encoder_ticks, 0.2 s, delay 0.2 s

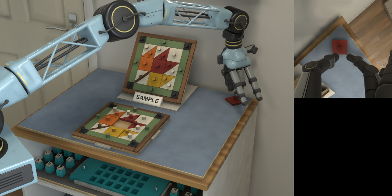R joints -8 69 -25 39 23 71 96, 1014 0 78, 8 -2 -100, -24 -97 0, 20, tips 0 -23 176, 30 125 157, 0 20 178, -30 122 159. Torso joints 482. Base. Camera -130 -1101 864, 49 73 -47, 82 -57 -2
1957,2829,1769,2487,2306,2858,3144,20,0,-23,176,30,125,157,0,20,178,-30,122,159,482,0,0,2048

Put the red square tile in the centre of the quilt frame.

1968,2863,1765,2415,2311,2880,3193,19,0,-23,176,30,125,157,0,20,178,-30,126,156,482,0,0,2048
